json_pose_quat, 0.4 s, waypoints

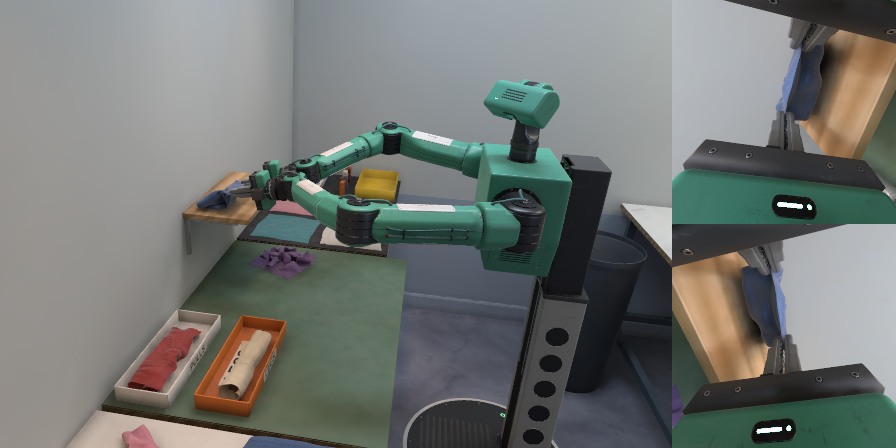R 885 -63 1165, 97 13 -22, 23 -1 97, 4. L 885 37 1168, 97 -11 -23, -23 -1 -97, 2. Base. Camera 322 1537 1754, 15 -91 -39, -98 -18 5
{"right": {"position": [0.885, -0.063, 1.165], "rotation": [0.401, 0.527, 0.578, 0.477], "gripper": 0.004}, "left": {"position": [0.885, 0.037, 1.168], "rotation": [0.404, -0.530, 0.578, -0.471], "gripper": 0.002}, "base": [0.000, 0.000, 0.000]}

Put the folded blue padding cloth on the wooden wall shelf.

{"right": {"position": [0.871, -0.063, 1.149], "rotation": [0.397, 0.530, 0.583, 0.471]}, "left": {"position": [0.871, 0.037, 1.151], "rotation": [0.401, -0.533, 0.581, -0.466], "gripper": 0.004}}
